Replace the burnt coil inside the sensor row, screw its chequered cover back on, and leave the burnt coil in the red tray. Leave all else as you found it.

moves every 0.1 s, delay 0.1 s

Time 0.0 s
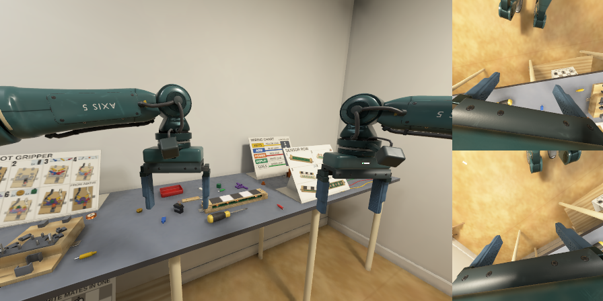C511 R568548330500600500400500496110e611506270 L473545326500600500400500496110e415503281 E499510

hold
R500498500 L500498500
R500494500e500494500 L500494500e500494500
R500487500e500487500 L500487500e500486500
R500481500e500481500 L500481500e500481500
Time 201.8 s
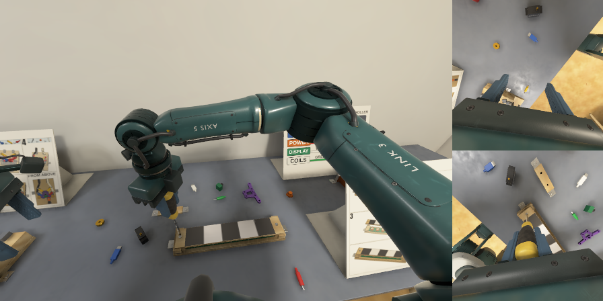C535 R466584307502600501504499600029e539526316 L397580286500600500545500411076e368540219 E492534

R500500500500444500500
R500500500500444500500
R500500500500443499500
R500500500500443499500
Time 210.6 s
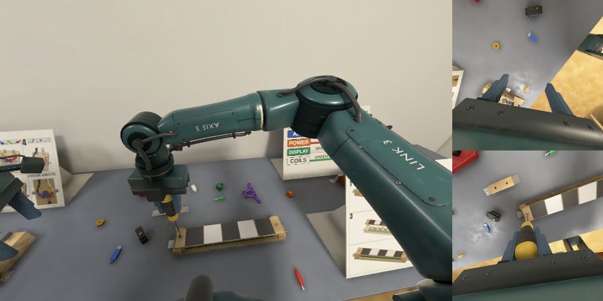C535 R466586307500600497600500495029e540521315 L397580286500600500545500411076e368540219 E492534

R501503501500558499500
R501503501500558499500
R501503501500554499500
R501503501501535499500
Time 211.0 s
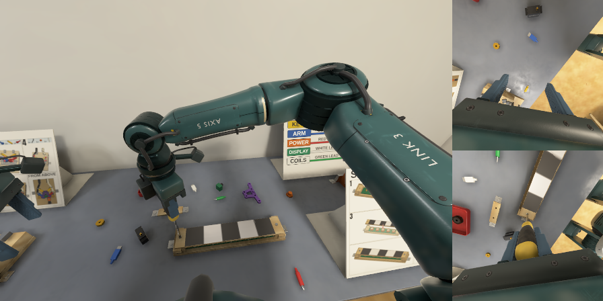C535 R466586307498600498555499417029e540516313 L397580286500600500545500411076e368540219 E492534

hold
hold
hold
R501499501
R501496501500497499500
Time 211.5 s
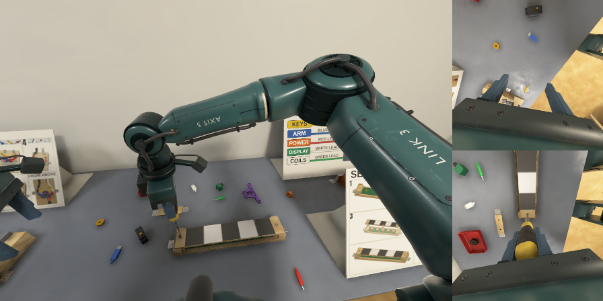C535 R466586307498600498538499407029e540515313 L397580286500600500545500411076e368540219 E492534

R501495500500478499500
R500497499501457500500
R500500500501446500500
R500500500500443500500
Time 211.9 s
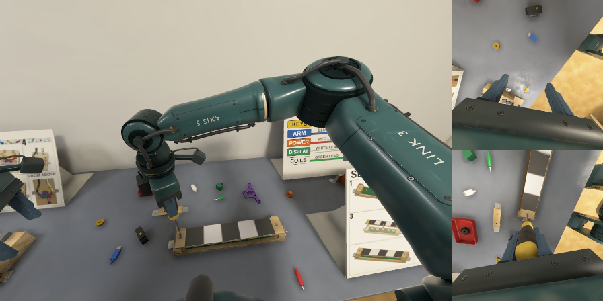C535 R466585307499600498572500431029e540517314 L397580286500600500545500411076e368540219 E492534

R500500500500443500500
R500500500500443500500
R501500500500444499500
R500500500500444500500
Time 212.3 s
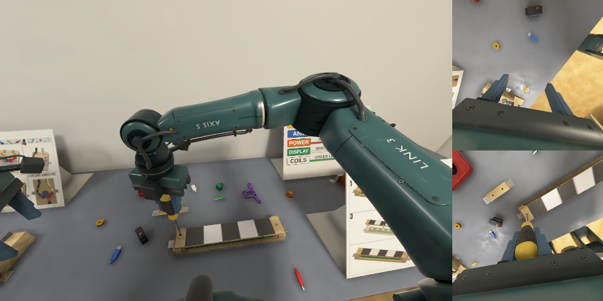C535 R466585307501600498600499497029e540521315 L397580286500600500545500411076e368540219 E492534

R500500500500443500500
R500500500500443500500
R500500500500443500500
R500500500500443500500
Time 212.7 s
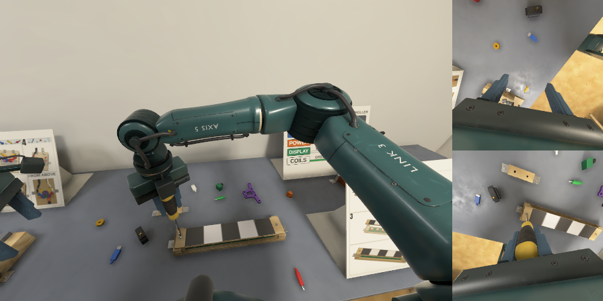C535 R466585307502600499562499578029e539526316 L397580286500600500545500411076e368540219 E492534

R500500500500443500500
R500500500500443500500
R500500500500443500500
R500500500500443500500
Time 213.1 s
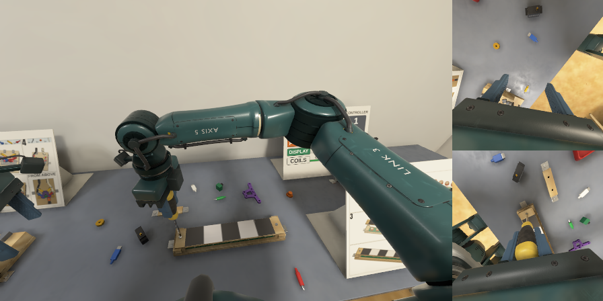C535 R466585307502600501484499599029e539529317 L397580286500600500545500411076e368540219 E492534

R500500500500444500500
R500499501500444500500
R500500500500443500500
R499500500500443500500
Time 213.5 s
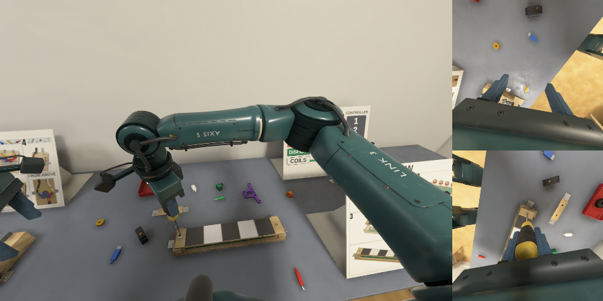C535 R466585307501600502422499563029e540531317 L397580286500600500545500411076e368540219 E492534

R499500500500443499500
R500500500500446499500
R500500500500459500500
R500500500500475500500
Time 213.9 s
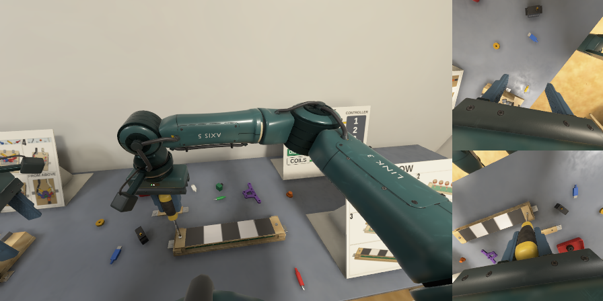C535 R466585307500600502402500478029e540534318 L397580286500600500545500411076e368540219 E492534

R500503500500488500500
R500506499500497500500
R500505500500506500500
R500503500500515500500
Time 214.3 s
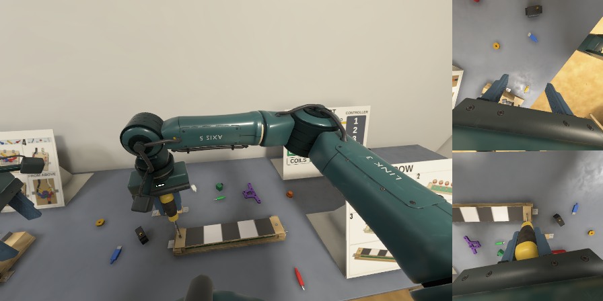C535 R466586307499600502407499464029e541534318 L397580286500600500545500411076e368540219 E492534

R500503500500532500500
R500503500500548500500
R500503500500556500500
R501503501500558500500e499494499
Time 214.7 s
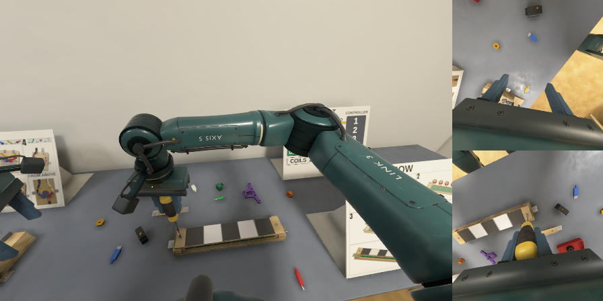C535 R466586307500600502400500505029e540534318 L397580286500600500545500411076e368540219 E492534

R501503501500558500500
R501503500500558500500
R500503500501558500500
R500503500500558500500
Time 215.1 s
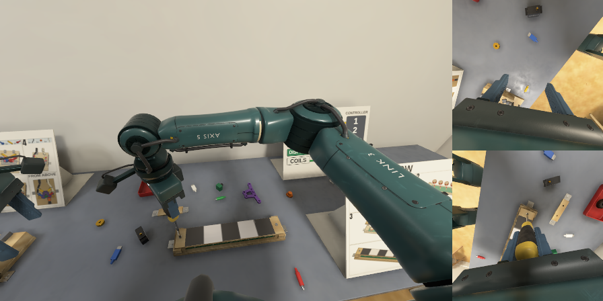C535 R466586307502600502445500584029e539531317 L397580286500600500545500411076e368540219 E492534

R500503501500558500500
R500503501500558500500e498492498
R500503501501558499500
R500503500501558499500
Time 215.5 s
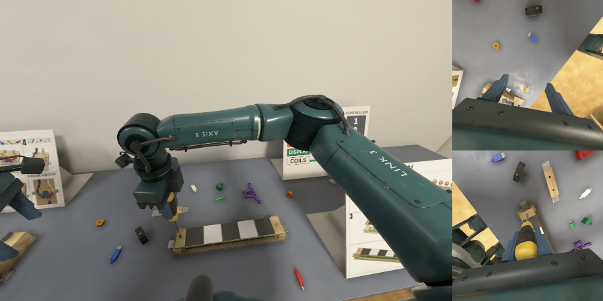C535 R466586307502600500515500599029e539529317 L397580286500600500545500411076e368540219 E492534

R501503500501558500500
R501503501501558500500
R501503501500558499500
R500503501500558499500
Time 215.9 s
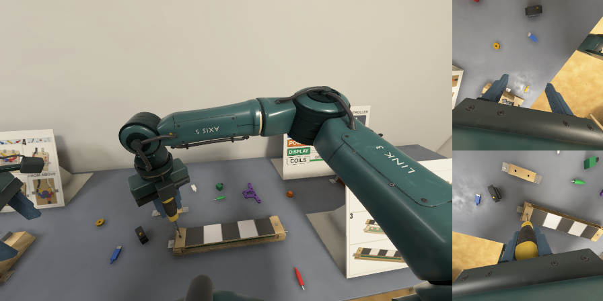C535 R466586307501600498588500547029e540525316 L397580286500600500545500411076e368540219 E492534

R500503501501558499500
R501503501501558499500
R501503501500558499500
R501503501500558499500
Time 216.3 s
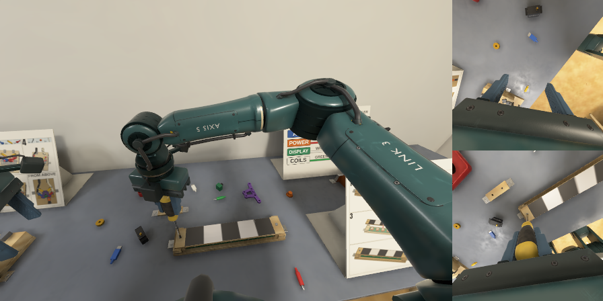C535 R466586307499600498594500466029e540521315 L397580286500600500545500411076e368540219 E492534

R501503501500558499500
R501503501500554499500
R501503501500535499500
hold
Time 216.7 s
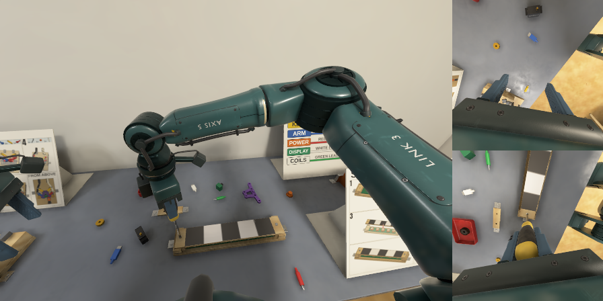C535 R466586307498600498549499413029e540518314 L397580286500600500545500411076e368540219 E492534

R501503500501503499500
hold
R501503501
R501502501
